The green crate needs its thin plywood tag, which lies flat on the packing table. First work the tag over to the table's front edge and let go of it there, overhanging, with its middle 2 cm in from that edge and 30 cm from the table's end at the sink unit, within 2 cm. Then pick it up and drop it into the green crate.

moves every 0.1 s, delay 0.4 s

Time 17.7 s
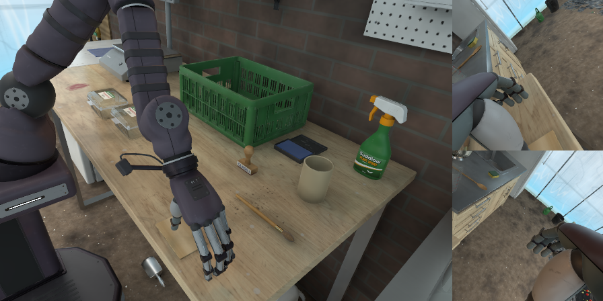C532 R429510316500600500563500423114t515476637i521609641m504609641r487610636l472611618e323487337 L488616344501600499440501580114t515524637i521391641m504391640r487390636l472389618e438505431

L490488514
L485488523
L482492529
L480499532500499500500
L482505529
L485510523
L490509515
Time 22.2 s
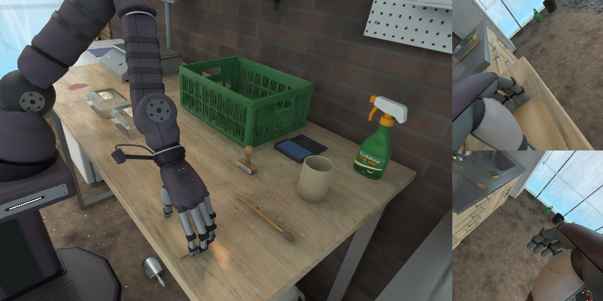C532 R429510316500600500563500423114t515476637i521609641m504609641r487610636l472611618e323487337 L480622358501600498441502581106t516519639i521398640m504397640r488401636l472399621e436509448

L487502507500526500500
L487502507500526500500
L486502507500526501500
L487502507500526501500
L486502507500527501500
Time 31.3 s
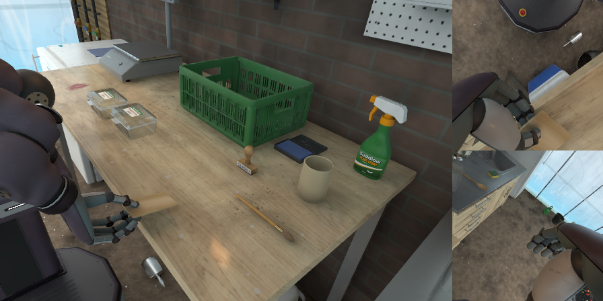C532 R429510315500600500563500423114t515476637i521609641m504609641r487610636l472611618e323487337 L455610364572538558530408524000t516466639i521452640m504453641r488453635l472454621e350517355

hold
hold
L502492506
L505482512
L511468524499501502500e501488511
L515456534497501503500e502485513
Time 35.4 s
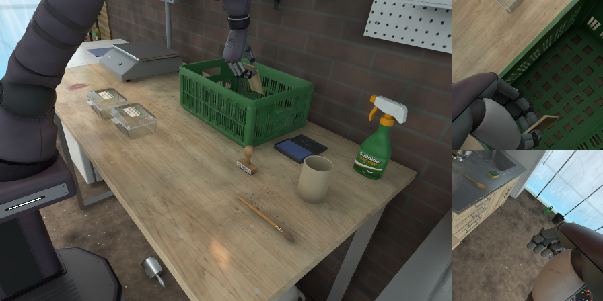C532 R429510316500600500563500423114t515476637i521609641m504609641r487610636l472611618e323487337 L521572486559571539559429538006t515470640i521448640m504450640r488450635l472451621e439504410

hold
hold
hold
hold
L498498500
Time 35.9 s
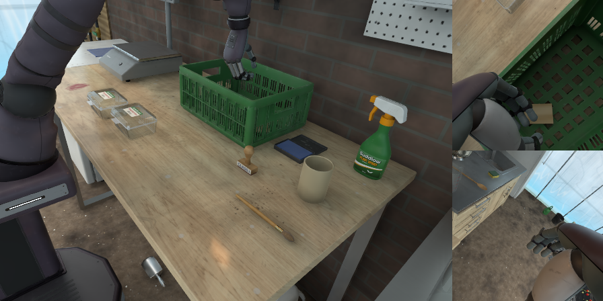C532 R429510316500600500563500423114t515476637i521609641m504609641r487610636l472611618e323487337 L521572486559571539559429538017t515474640i521442641m504442640r488442636l472439621e439504410

L497498500
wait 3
L489492494t500506500i500494500m500494500r500494500l500494500
L479485488t500518500i500482500m500482500r500482500l500484500e489493480
L466477478i500483500m500485500l500485500e479488467
L456473471m500490500r500489500l500489500e473487457
L449473466
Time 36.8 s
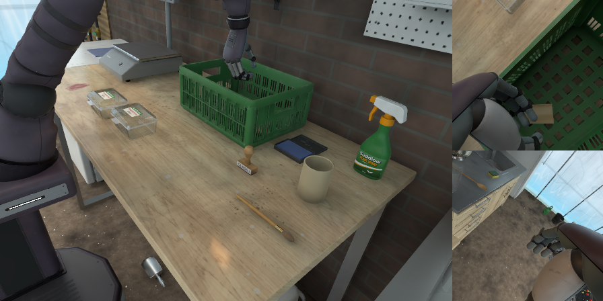C532 R429510316500600500563500423114t515476637i521609641m504609641r487610636l472611618e323487337 L521572486559571539559429538017t515474640i521442640m504442640r488442636l472439621e439503410

L446475465
L452481469
L462486475
L476492485
hold
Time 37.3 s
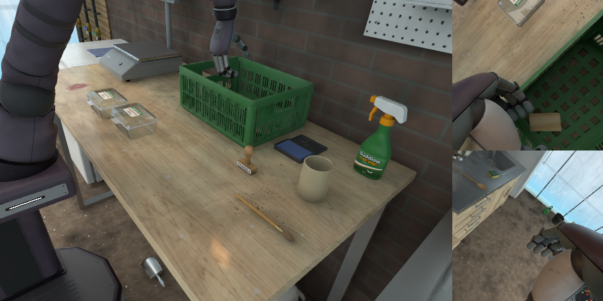C532 R429510316500600500563500423114t515476637i521609641m504609641r487610636l472611618e323487337 L509564478560570539559429538053t515492640i521424640m504424640r488423636l472421621e430499399

hold
hold
hold
hold
hold
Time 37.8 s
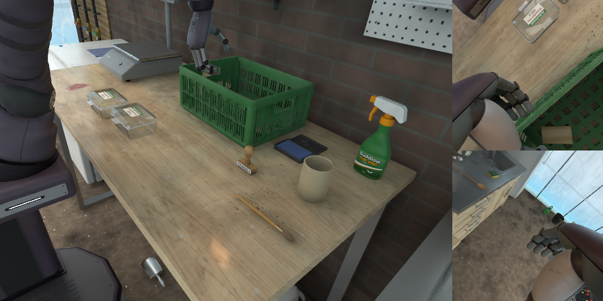C532 R429510316500600500563500423114t515476637i521609641m504609641r487610636l472611618e323487337 L496559470560570539559429538053t515492640i521424640m504424640r488423636l472421621e421498386

hold
hold
hold
hold
hold
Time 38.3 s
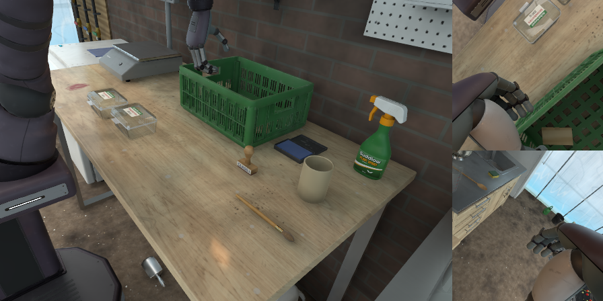C532 R429510316500600500563500423114t515476637i521609641m504609641r487610636l472611618e323487337 L496559469559571539559429538053t515492640i521424640m504424640r488423636l472421621e421498386

hold
hold
hold
hold
hold
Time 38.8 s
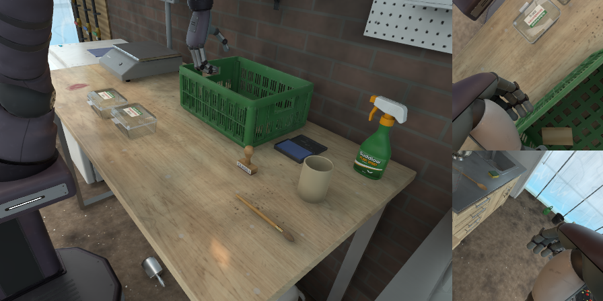C532 R429510316500600500563500423114t515476637i521609641m504609641r487610636l472611618e323487337 L496559469559571539559429538053t515492640i521424640m504424640r488423636l472421621e421498386

done
